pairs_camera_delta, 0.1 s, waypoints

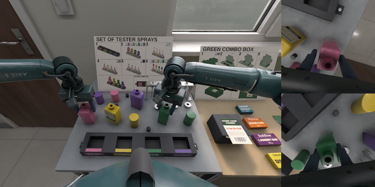R 109 71 535, 0 72 70, -90 -31 32, 44. L -238 69 533, 0 71 70, -100 6 -5, 59. Base. Head 0 45. Camera 503, 0 -71 -70

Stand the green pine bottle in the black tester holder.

R: position x=+0 y=-14 z=-14 rotation rx=+0.0 ry=+3.8 rz=+3.8 grip=-8 | L: position x=+0 y=+0 z=+0 rotation rx=+0.2 ry=-0.1 rz=-0.4 | base forward=+0 left=+0 turn_left=+0.0 | head pan=+0.5 tilt=-0.2
